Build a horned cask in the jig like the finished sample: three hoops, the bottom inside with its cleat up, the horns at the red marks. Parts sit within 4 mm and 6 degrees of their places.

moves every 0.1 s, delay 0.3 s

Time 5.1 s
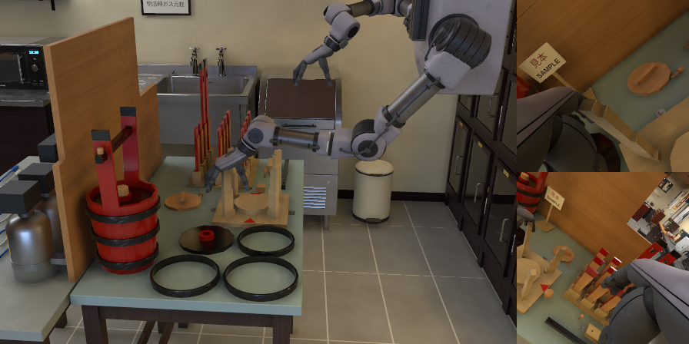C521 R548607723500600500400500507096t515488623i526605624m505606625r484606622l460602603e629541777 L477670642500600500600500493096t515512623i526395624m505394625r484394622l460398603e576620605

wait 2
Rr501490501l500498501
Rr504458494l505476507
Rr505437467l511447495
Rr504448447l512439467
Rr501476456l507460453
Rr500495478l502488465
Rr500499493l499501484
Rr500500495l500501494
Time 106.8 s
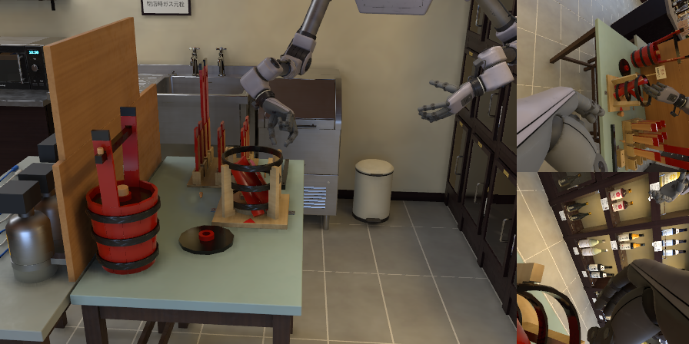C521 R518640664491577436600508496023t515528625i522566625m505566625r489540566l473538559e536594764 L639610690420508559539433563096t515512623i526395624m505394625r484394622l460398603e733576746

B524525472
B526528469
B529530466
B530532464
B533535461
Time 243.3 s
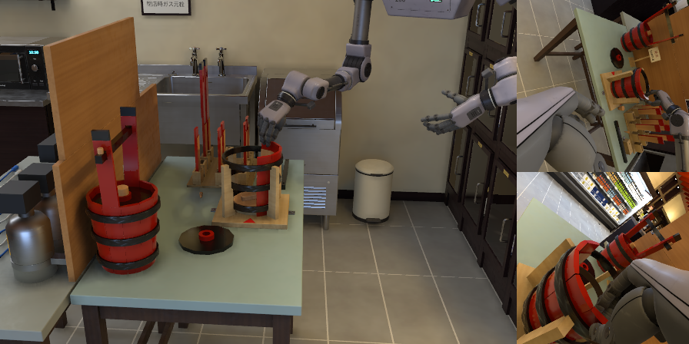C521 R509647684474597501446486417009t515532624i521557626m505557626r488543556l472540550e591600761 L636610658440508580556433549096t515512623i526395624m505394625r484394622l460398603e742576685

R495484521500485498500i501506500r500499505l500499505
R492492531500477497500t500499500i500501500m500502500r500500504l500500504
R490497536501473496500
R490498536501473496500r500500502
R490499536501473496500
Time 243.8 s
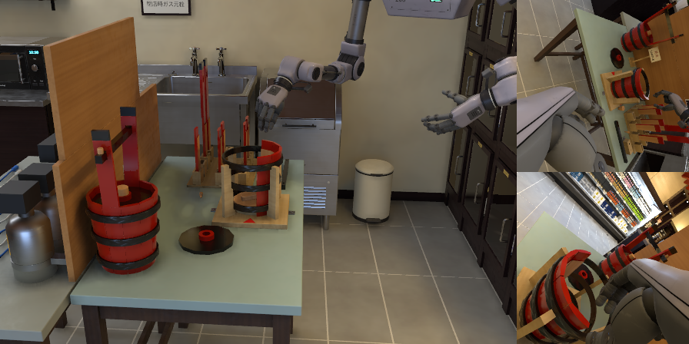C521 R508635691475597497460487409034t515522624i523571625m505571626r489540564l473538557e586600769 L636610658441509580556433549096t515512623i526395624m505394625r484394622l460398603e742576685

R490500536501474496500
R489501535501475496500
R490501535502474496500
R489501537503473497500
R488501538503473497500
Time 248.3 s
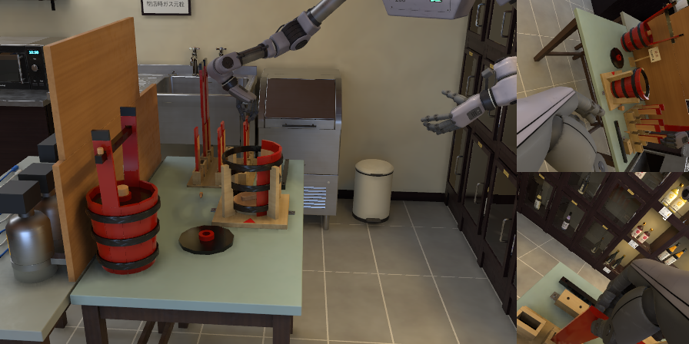C521 R488649763500600500600500492003t515537623i521556625m505556624r489540562l473538556e534573785 L636610658440508580556433549096t515512623i526395624m505394625r484394622l460398603e742576685

R499476500
R503465499500502500500
R511461495500505499500r500501498l500501498
R518463485499509498500
R520466471499514497500
R517470462499517497500
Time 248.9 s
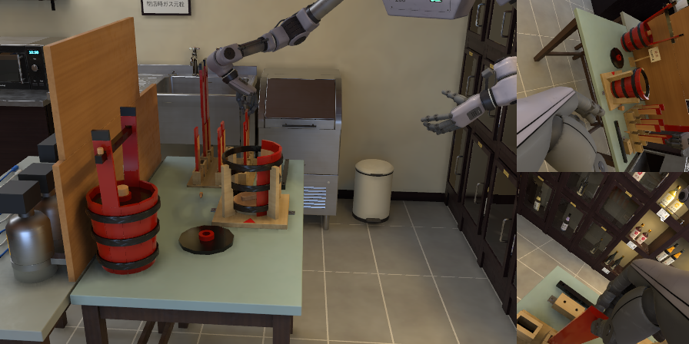C521 R489640763499600500600501491003t515537624i521555625m505556624r488541558l473538553e533569793 L636610658441508580556433549096t515512623i526395624m505394625r484394622l460398603e742576685

R512470457498518497500
R508471456498518497500
R504472455498517497500
R500472454498517498500
R498473454498517498500
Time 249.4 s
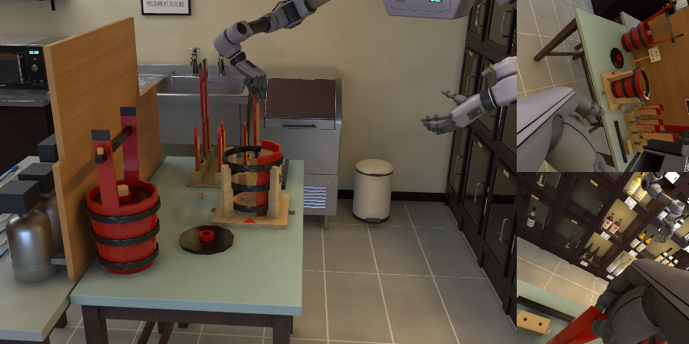C521 R498622748502600499594497467003t515537623i521556625m505556624r488542556l472539551e530556805 L636610658441508580556433549096t515512623i526395624m505394625r484394622l460398603e742576685

R497474455498517498500
R495474455498517498500
R492474455498517498500
R489476456497517499500
R485476455497517499500
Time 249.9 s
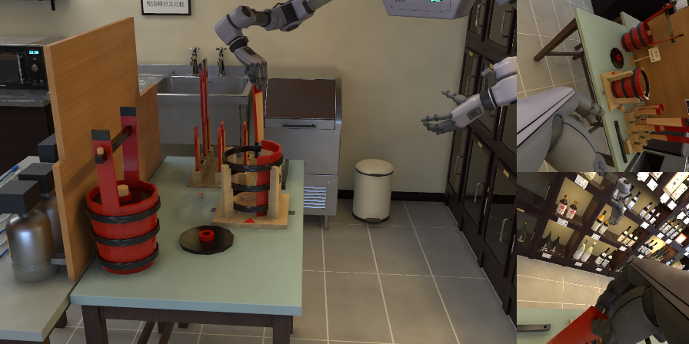C521 R499607723506600496579493439003t515537623i521556625m505556624r488542556l472539551e527559797 L636610658440508580556433549096t515512623i526395624m505394625r484394622l460398603e742576685

R480478458498516499500
R476483464498515499500
R474491477498513500500
R479497489499509500500
R490500497
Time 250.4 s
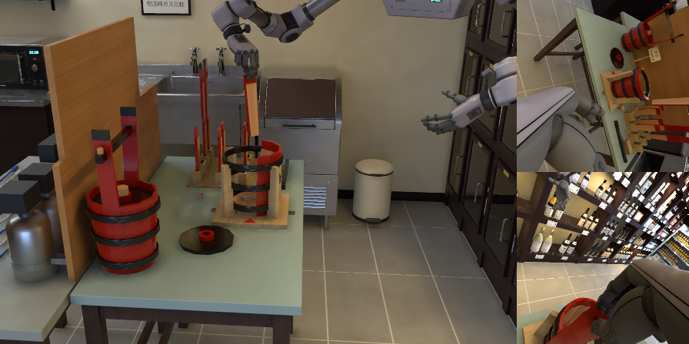C521 R492593698507599490555488417003t515537623i521556625m505556624r488542556l472539551e526567778 L636610658440508580556433549096t515512623i526395624m505394625r484394622l460398603e742576685

R498501500
R500501501500500501500
hold
hold
R500502500499500500500
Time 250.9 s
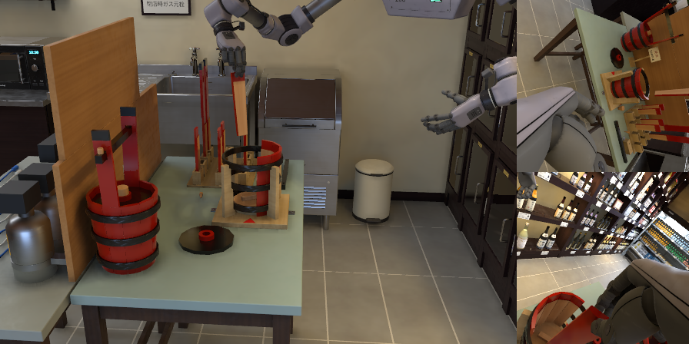C521 R484591691507599488543486411003t515537623i521556625m505556624r488542556l472539551e525567769 L636610658440508580556433549096t515512623i526395624m505394625r484394622l460398603e742576685

R500504500
R500505500499500500500
R501507499498500500500
R501519498
R502533497
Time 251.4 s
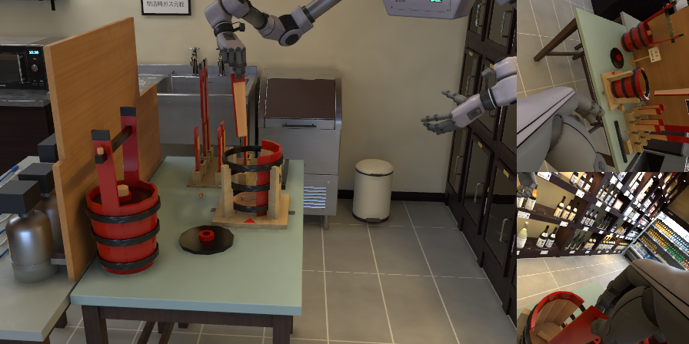C521 R484592691506599487543486411003t515537623i521556625m505556624r488542556l472539551e526567770 L636610658441508580556433549096t515512623i526395624m505394625r484394622l460398603e742576685

R502544496
R502549496
R503553496
R503552495501501501500
R502547496
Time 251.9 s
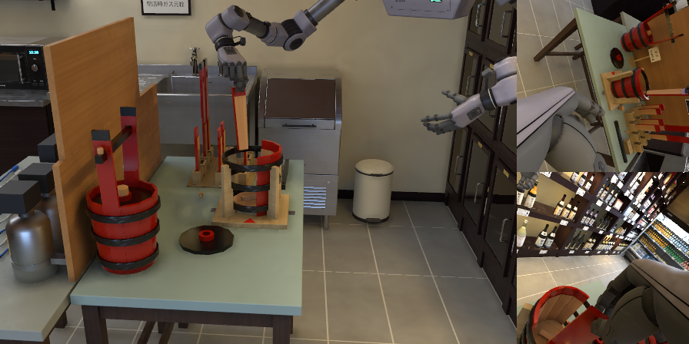C521 R485605690506599485543484411003t515537623i521556625m505556624r488542556l472539551e529572768 L636610658441508580556433549096t515512623i526395624m505394625r484394622l460398603e742576685

R501541496
R501532497
R501522498t506534482m500481489r500501499l500501500
R500512499501500501500
R500504499502500502500
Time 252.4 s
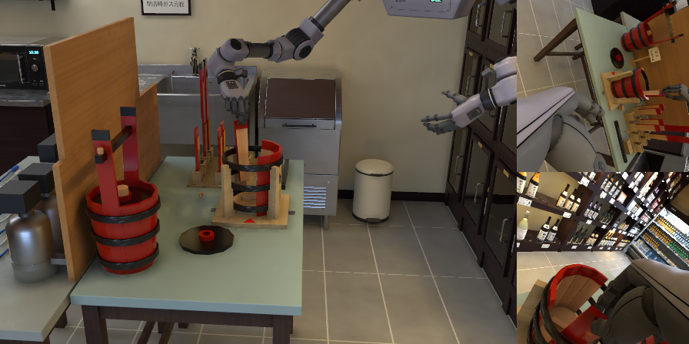C521 R486632688506599486543485411003t515537623i521556625m505556624r488542556l472539551e536578759 L636610658440508580556433549096t515512623i526395624m505394625r484394622l460398603e742576685

R500500499502500502500
R500501500502500501500
R500504500
R500509499
R501513499
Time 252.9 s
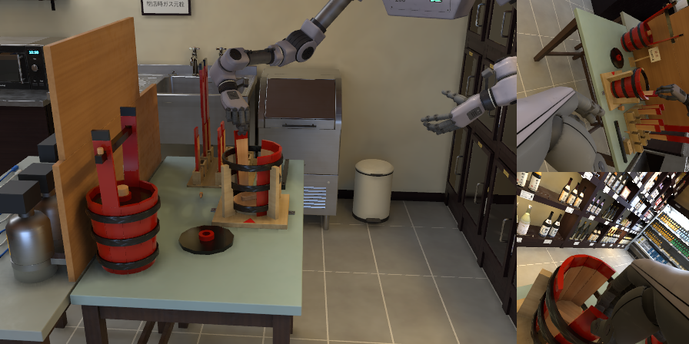C521 R486639687504599488543487411003t515537624i521556625m505555624r488543555l472540551e537579756 L636610658440508580556433549096t515512623i526395624m505394625r484394622l460398603e742576685

R501515499499500500500
R500515499
R500512499499500499500
R500507499
hold
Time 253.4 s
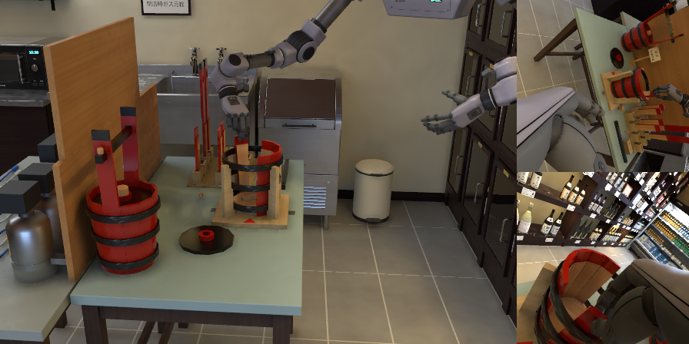C521 R486644687504599488543488411003t515537624i521556625m505555624r488543555l472540551e538579753 L636610658440508580556433549096t515512623i526395624m505394625r484394622l460398603e742576685

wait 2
Rt502518493i499489495m500490495
R500501501t500499500i500499500m500499500
R499500502i500501500m500501500
hold
R500500502t500500499i500501500m500501500
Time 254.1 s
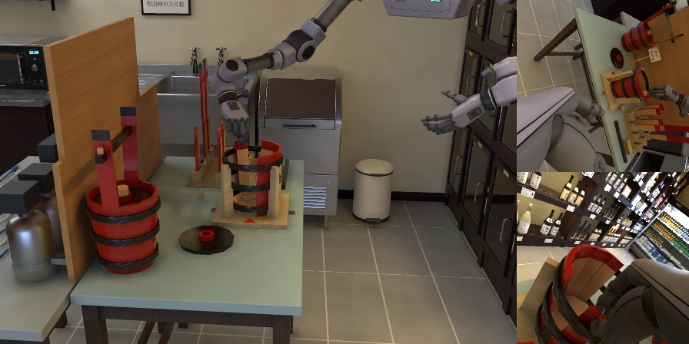C521 R486648686505599487543487411004t515537624i521556625m505555624r488543555l472540551e537578750 L636610658440508580556433549096t515512623i526395624m505394625r484394622l460398603e742576685

R500497501i500501500
R499488502t500496500i500505500m500504500r500500501
R498478502t500492500i501510499m500509499r500498505l500499504
R498475503500502500500t500490501i501511500m500515500r500499505
R498479504501506499500t500492501m500510500r500499505l500499504
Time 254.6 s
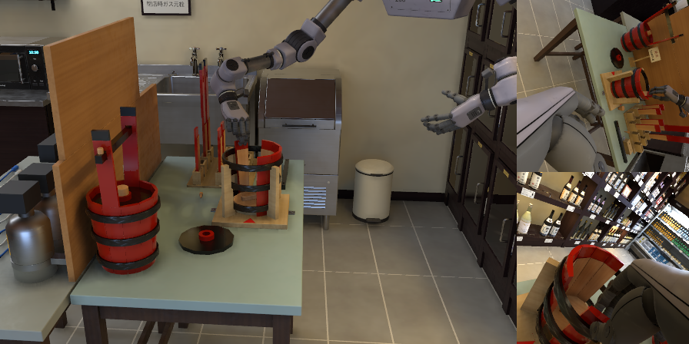C521 R486647687505599488543487411009t515534623i521558626m505558625r488543555l472540551e537579751 L636610658440508580556433549096t515512623i526395624m505394625r484394622l460398603e742576685

R495486509502515498500m500504501r500499505l500499504
R492493514502523497500r500499505l500499504
R492497517501526497500i500501500r500499504l500499503
R491498517501528497500l500499502
R490500517501528497500
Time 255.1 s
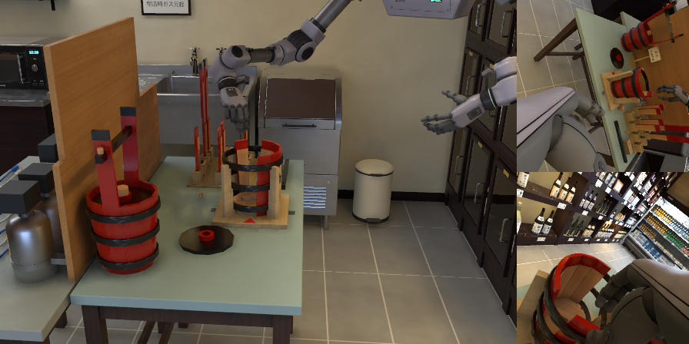C521 R484636689504599489532488406031t515524624i522570625m505571625r489541562l473539556e538580761 L636610658441509580556433549096t515512623i526395624m505394625r484394622l460398603e742576685

R490501518501528496500
R490501518501527496500
R490501518500527496500
R490502518500528496500
R490503518500528497500
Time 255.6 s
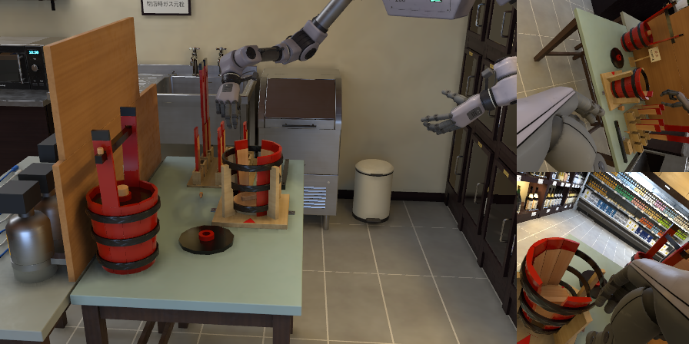C521 R479635699506599490480491402032t515523625i523571625m505571625r489540566l473537559e542582778 L636610658441509580556433549096t515512623i526395624m505394625r484394622l460398603e742576685

R490503518499528497500
R491503519499528496500
R490503518499528496500
R490503518498528497500
R491505519498528497500
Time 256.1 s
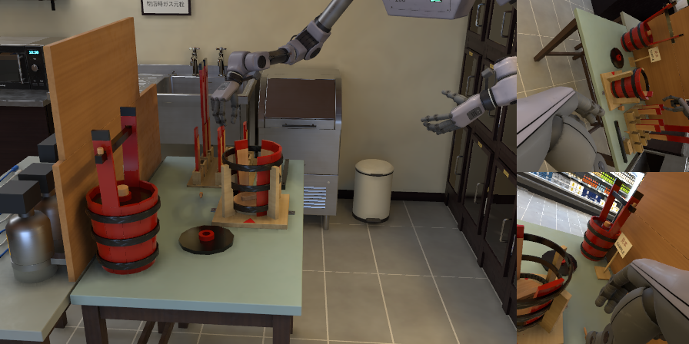C521 R473636709507599486433494426032t515523625i523571625m505571625r489540566l473537559e547583788 L636610658441509580556433549096t515512623i526395624m505394625r484394622l460398603e742576685

R491505518498528497500
R491505517497528497500
R491506517497527498500
R493507515498523499500
R495506510498518499500
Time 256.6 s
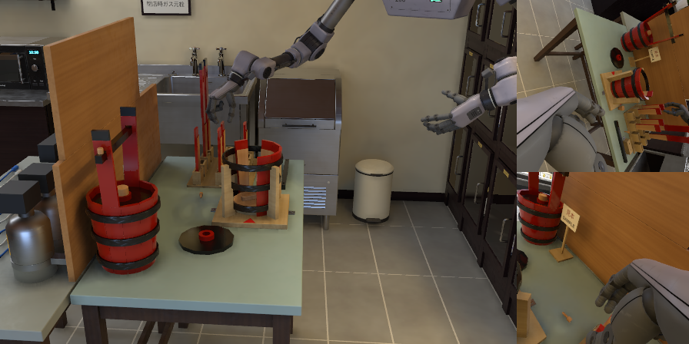C521 R468638718504598479405498470032t515523625i523571625m505570625r489540566l473537559e551584790 L636610658441508580556433549096t515512623i526395624m505394625r484394622l460398603e742576685

R498504505499510499500
hold
hold
hold
R500509500t500504500i500496500m500496500
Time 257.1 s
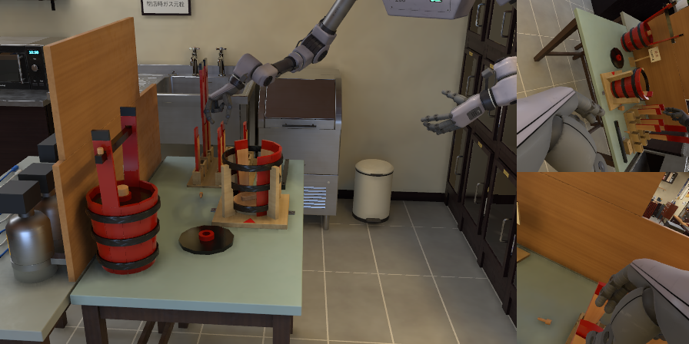C521 R464640725498596474400500507032t515523625i523571625m505570625r489540566l473537559e553586788 L636610658440508580556433549096t515512623i526395624m505394625r484394622l460398603e742576685

R500518500t500506500i499495500m500495500
R500520499i499495500m500495500
R500517499t500505500i499495500m500495500
R500510500t500504500i499495500m500495500
Rt500504500i499494500m500495500
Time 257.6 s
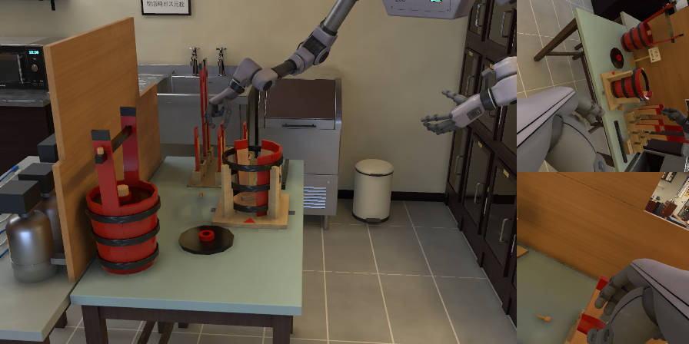C521 R464646725498597474400500507024t515527625i522567625m505567625r489540566l473537559e554588786 L636610658440508580556433549096t515512623i526395624m505394625r484394622l460398603e742576685

Rt500505500i499494500m500495500
Rt500505500i499494500m500495500
Rt500505500i499494500m500495500
Rt500505500i499494500m500494500
Rt500502499i500497499m500499499
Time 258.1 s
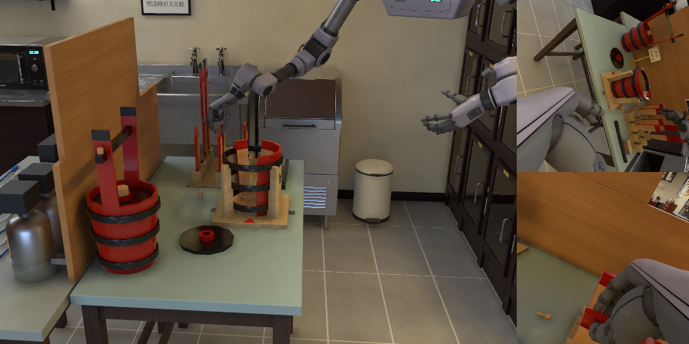C521 R464649725498597474400500507010t515534625i521559626m505559626r489540566l473537559e555589784 L636610658440508580556433549096t515512623i526395624m505394625r484394622l460398603e742576685

Rt502516494i499492496m500494496r500500499l500500499
Rt504531486i499485493m500488492r500500497l500500497
Rt506540478i498479490m500482490
Rr500500497
R500500500t506538479m500482490r500500497l500500498
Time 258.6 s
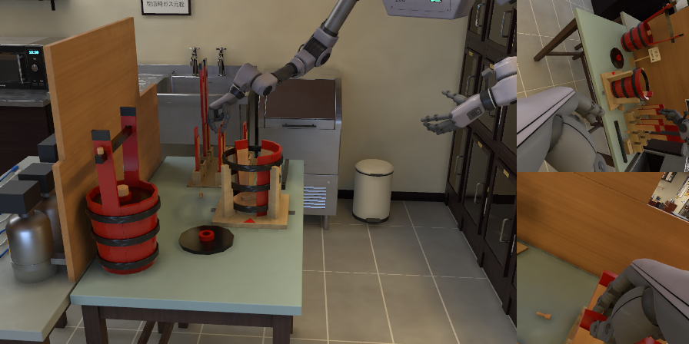C521 R464649725498597474400500507005t515536624i521556626m505556625r489540565l473537559e555589784 L636610658440508580556433549096t515512623i526395624m505394625r484394622l460398603e742576685

R500493500i498478490l500500498
R500478500r500500497l500500498
R499464498r500501497l500500498
R499455495
R499452488500502498500r500501498l500501498
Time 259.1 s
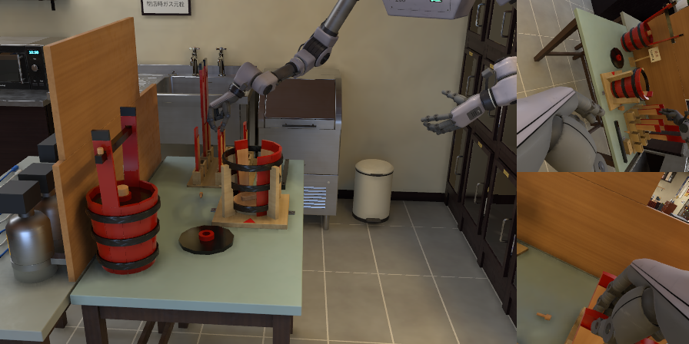C521 R464647725498597474400500507003t514538624i521555626m505556625r489540560l473537555e555589784 L636610658440508580556433549096t515512623i526395624m505394625r484394622l460398603e742576685

R498454479500506494500
R497456471498511491500i498478489r500501498l500501498
R497457468497514489500
R497458467497515487500
R497460467497516487500r500501500l500501499
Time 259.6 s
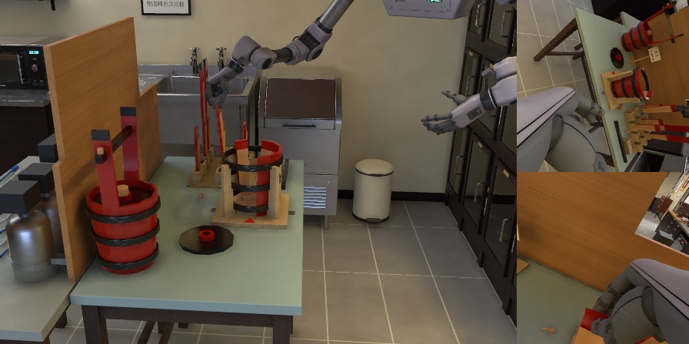C521 R464623718501596474401505514003t514538624i521556626m505556625r488541557l473538553e548584787 L636610658440508580556433549096t515512623i526395624m505394625r484394622l460398603e742576685

R497461466496516488500
R497463463495516488500
R497471466495515489500
R498486471496512491500
R499498481497508494500t509537479l500501500
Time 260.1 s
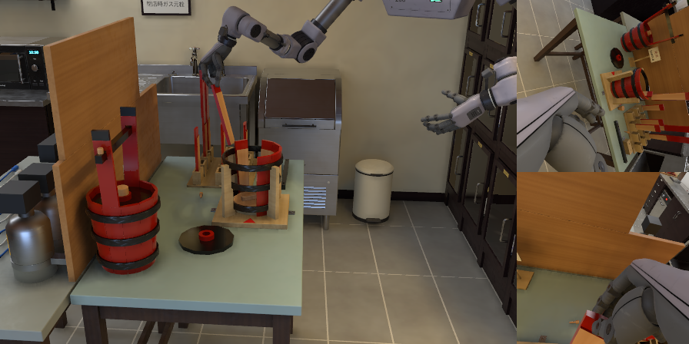C521 R463600700513592464413528541003t513538624i521555626m505556625r488543556l472539551e538581759 L636610658440508580556433549096t515512623i526395624m505394625r484394622l460398603e742576685

R500501490
hold
hold
R499501499501500501500
R498502498503499501500
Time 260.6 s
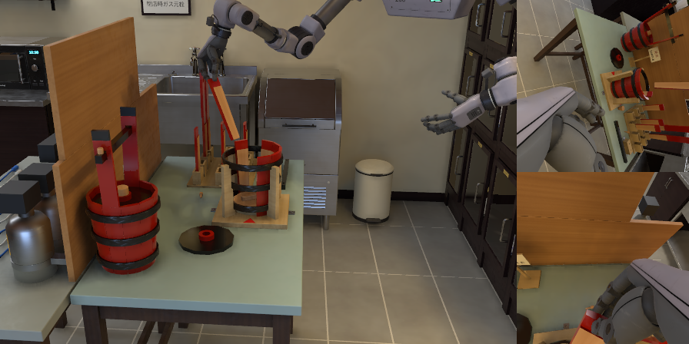C521 R463595689518588457425540552003t514538624i521555626m505556625r488543556l472540551e535574741 L636610658440508580556433549096t515512623i526395624m505394625r484394622l460398603e742576685

R499503497504499501500
R500505496504500502500
R506516493505500505500
R514527489506500508500
R520539487507500509500
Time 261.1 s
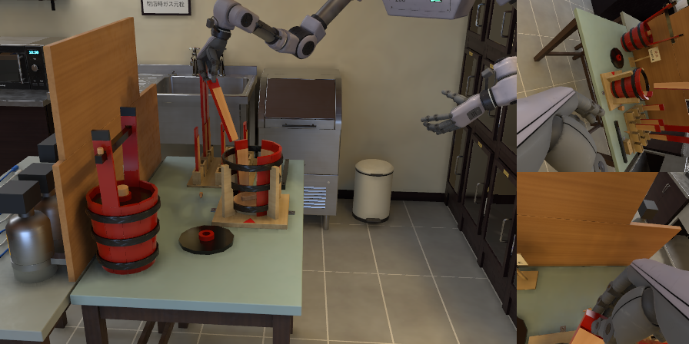C521 R462596688516591461423537553003t514538624i521555626m505556625r488543556l472540551e536574739 L636610658440508580556433549096t515512623i526395624m505394625r484394622l460398603e742576685

R521545485507500510500
R520548486506500510500
R517548488505500509500
R513543491504500506500
R509532494503500504500
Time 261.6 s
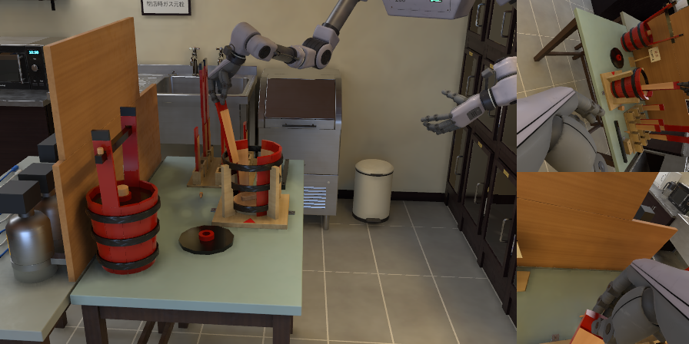C521 R470615682502596472419518556003t514538624i521555626m505556625r488543556l472540551e550582733 L636610658441508580556433549096t515512623i526395624m505394625r484394622l460398603e742576685

R504517497501500503500
hold
hold
hold
R501506500
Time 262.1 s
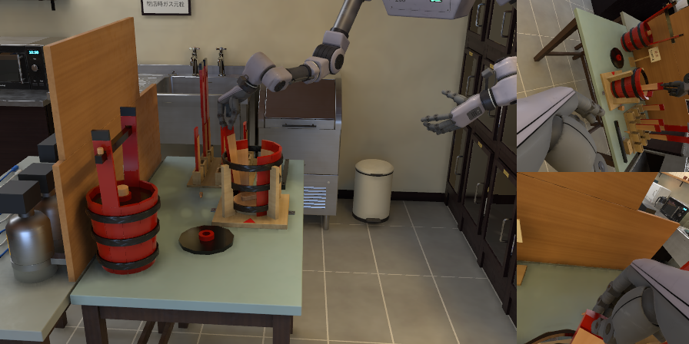C521 R475632678493597477418507556003t514538624i521555626m505556625r488543556l472540551e560587730 L636610658441508580556433549096t515512623i526395624m505394625r484394622l460398603e742576685

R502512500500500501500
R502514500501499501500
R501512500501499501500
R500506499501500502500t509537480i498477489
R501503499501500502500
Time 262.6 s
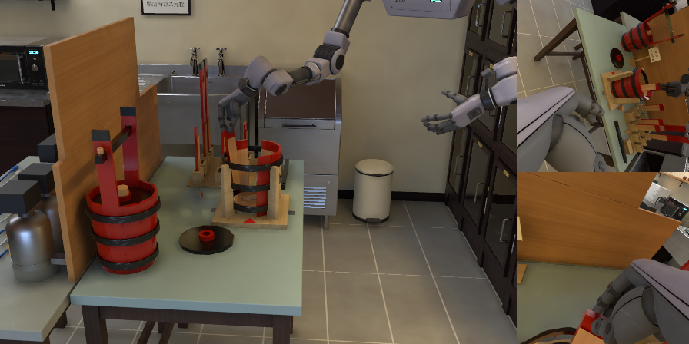C521 R475635678493597477417507556003t514538624i521556626m505556625r488543556l472540551e561587730 L636610658441508580556433549096t515512623i526395624m505394625r484394622l460398603e742576685

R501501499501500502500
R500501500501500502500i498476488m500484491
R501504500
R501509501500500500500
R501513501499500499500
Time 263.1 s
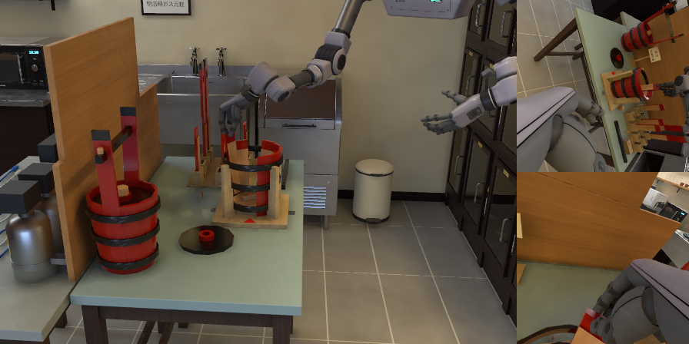C521 R476638678489597480417503556003t516537624i521556626m505555624r488543556l472540551e562587730 L636610658441508580556433549096t515512623i526395624m505394625r484394622l460398603e742576685

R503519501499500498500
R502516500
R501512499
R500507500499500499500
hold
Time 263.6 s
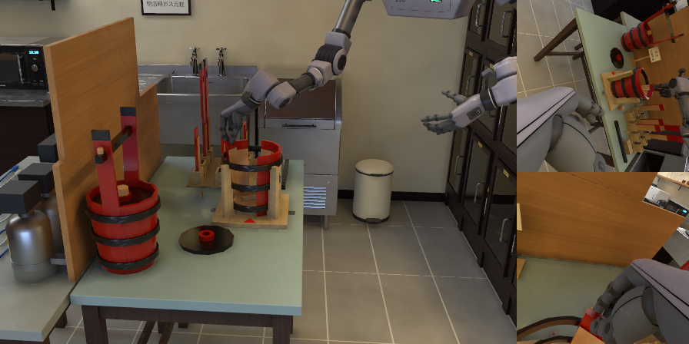C521 R476644679490597479417504556003t516537624i521556626m505555624r488543556l472540551e562587730 L636610658440508580556433549096t515512623i526395624m505394625r484394622l460398603e742576685

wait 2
Rt503520492i499488495m500492496
R499502501t500499500i500499500m500499500
R498502502i500501500m500501500
R498501502
Rt501501500i500502500m500502500
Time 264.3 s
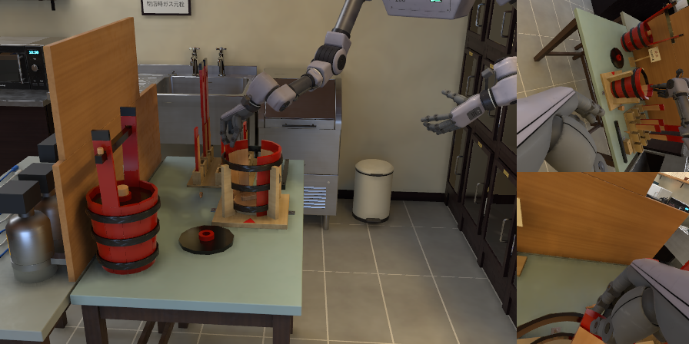C521 R476646678491597478417505555003t516537624i521556626m505555624r488543556l472540551e562587729 L636610658440508580556433549096t515512623i526395624m505394625r484394622l460398603e742576685

R499497501t500501499i500502500
R499488501t500497499i501505500m500505500
R498478502t500494499i501508500m500508500r500498504l500499504
R498474505501499500500t500491500i501510500m500511501r500497506l501497505
R500475510502498500500t500492501i501510500m500510501r500497507l501498506
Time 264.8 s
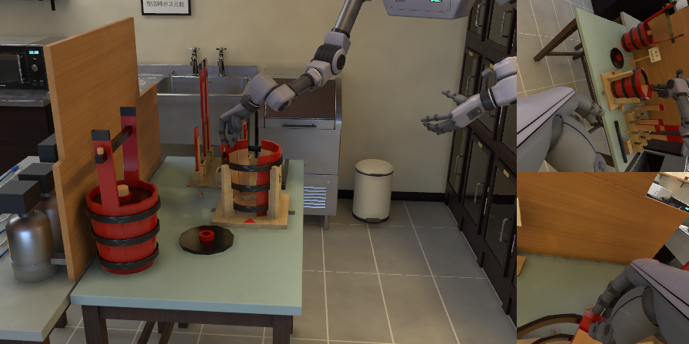C521 R476646679491597478417505556009t515533625i521557626m505557625r488543556l472540551e562587730 L636610658440508580556433549096t515512623i526395624m505394625r484394622l460398603e742576685

R504483525503494499500r500499506l500499504
R507493540504490498500t500498500i500503500m500503500l500500504
R509499549505489498500
R510500549505489498500r500500501
R510502549505488499500
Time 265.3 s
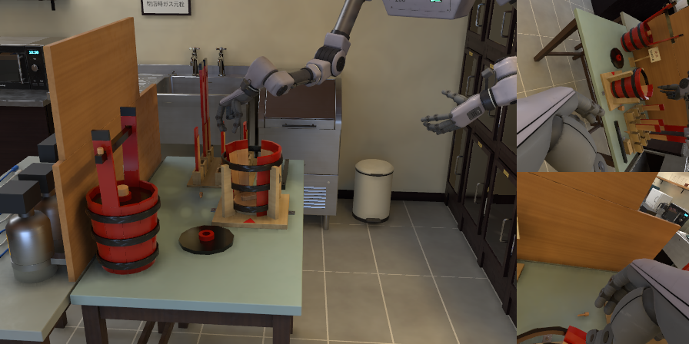C521 R476634685492598480415504552031t515524625i523570626m505570626r489540563l473538557e562590736 L636610658441509580556433549096t515512623i526395624m505394625r484394622l460398603e742576685

R509504550506488499500
R509505550506488499500
R510506551505488499500
R511508550505488499500
R510508547505489500500
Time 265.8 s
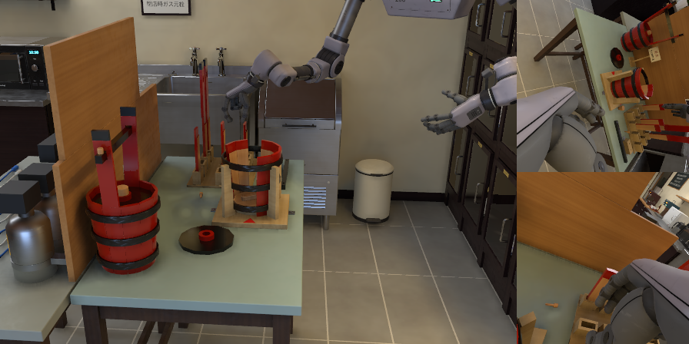C521 R481635712498599489405502532032t515524624i523571626m505570625r489540566l473538559e565596766 L636610658441509580556433549096t515512623i526395624m505394625r484394622l460398603e742576685

R508509539505491500500
R506510529504493500500
R503506515501496500500
hold
hold
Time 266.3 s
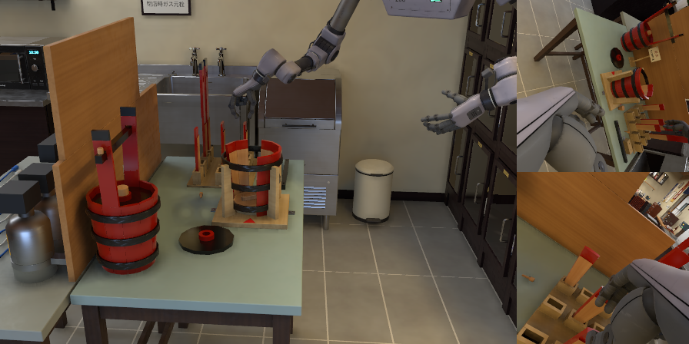C521 R486639739500600499401500511032t515524624i523571626m505570625r489540566l473538559e565588799 L636610659441508580556433549096t515512623i526395624m505394625r484394622l460398603e742576685

hold
R500509501t500501500i500497500m500498500
R500518501t500504500i499493500m500495500
R500520499500499500500m500495500
R500517499t500504500i499493499m500495499
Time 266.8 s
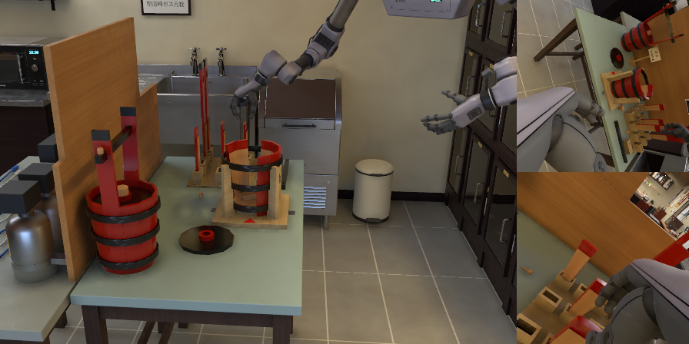C521 R487641743500600500400500508032t515524624i523571626m505570625r489540566l473538559e565585804 L636610658441508580556433549096t515512623i526395624m505394625r484394622l460398603e742576685

R500511500t500504500i499493499m500495500
Ri499494500m500495500
Rt500504500i500496500m500496500
Rt500504500i500495500m500495500
Rt500504500i499494500m500495500
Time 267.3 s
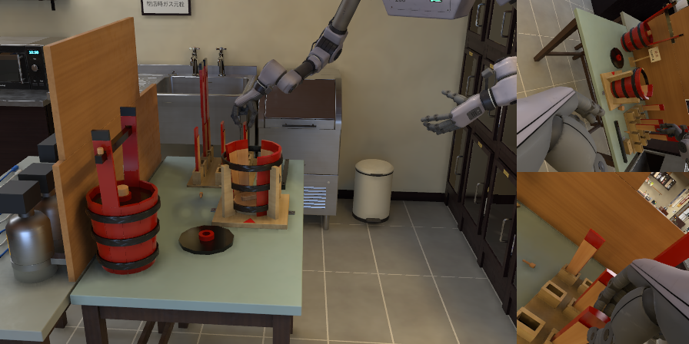C521 R487649743500600500400500507019t515528624i522561625m505564625r489540566l473538559e568588800 L636610658440508580556433549096t515512623i526395624m505394625r484394622l460398603e742576685

Rt500504500m500495500
Rt500499500i500499500m500495500
Rm500495500
Rt500506498i500495498m500498499
Rt502523492i499487495m500493495r500500498l500500498
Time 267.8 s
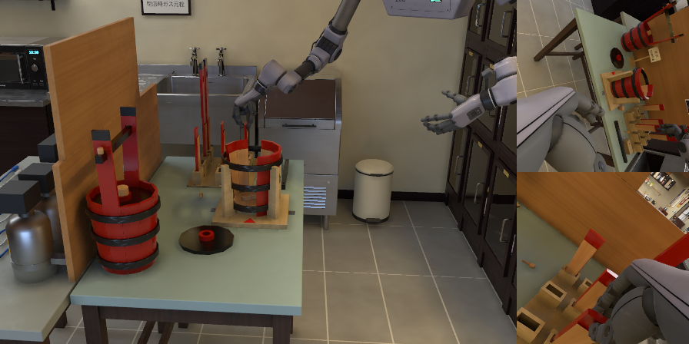C521 R487649743500600500400500507008t515533625i521555626m505556625r489540566l473538559e568588800 L636610658440508580556433549096t515512623i526395624m505394625r484394622l460398603e742576685

Rt504536484i498481492m500487491r500500497
Rt505540480i498478490m500483490l500500497
R500492500i498478489r500500497
R500476500m500483490r500500497l500500498
R499462498l500500498
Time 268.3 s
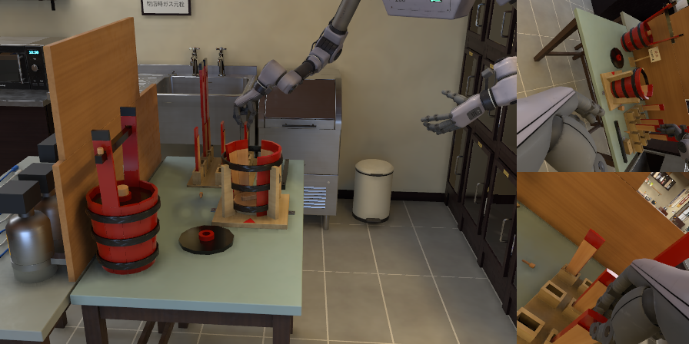C521 R487649743500600500400500507004t515534624i521553626m505554624r489540564l473538558e568588800 L636610658440508580556433549096t515512623i526395624m505394625r484394622l460398603e742576685

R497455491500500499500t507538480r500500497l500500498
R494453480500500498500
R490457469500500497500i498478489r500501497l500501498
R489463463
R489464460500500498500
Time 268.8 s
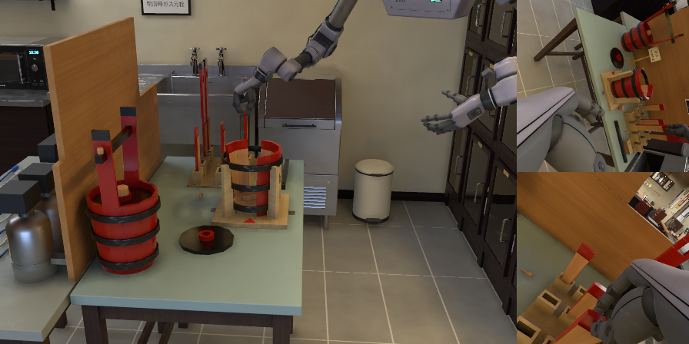C521 R486635741500600500400500507003t514535624i521553626m505554625r489540560l473538555e562583805 L636610658441508580556433549096t515512623i526395624m505394625r484394622l460398603e742576685

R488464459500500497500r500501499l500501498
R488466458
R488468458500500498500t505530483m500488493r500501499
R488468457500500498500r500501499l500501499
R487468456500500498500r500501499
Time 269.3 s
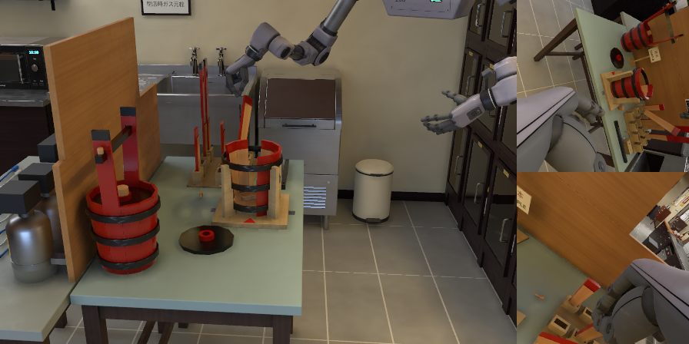C521 R481614721504600499400504507000t515544621i521550625m505547621r488541557l473539553e553588782 L636610658440508580556433549096t515512623i526395624m505394625r484394622l460398603e742576685

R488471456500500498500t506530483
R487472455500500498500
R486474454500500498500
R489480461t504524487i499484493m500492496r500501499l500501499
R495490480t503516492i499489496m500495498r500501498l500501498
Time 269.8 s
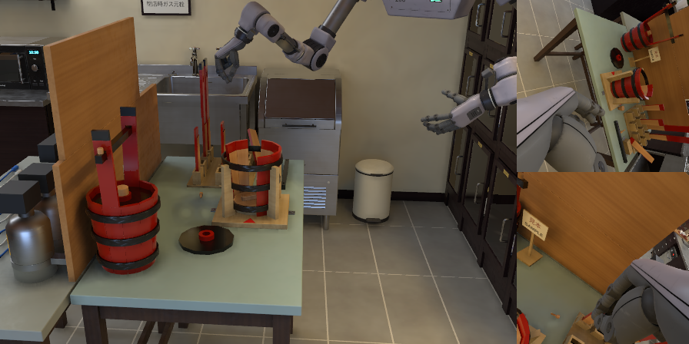C521 R475596698509600499401509507000t514544621i521550625m505546622r488543555l472540551e547585746 L636610658440508580556433549096t515512623i526395624m505394625r484394622l460398603e742576685

R499499496500500500500t501508496i499493497m500499500r500501498
Rt500499499i500498499m500502501r500501498l500501498
Rt500495500i500501500m500505502r500501500l500500501
R502501502m500505502r500500502l500499502
R510507512501502501500t499492501i501507502m500509503r500498504l500498504
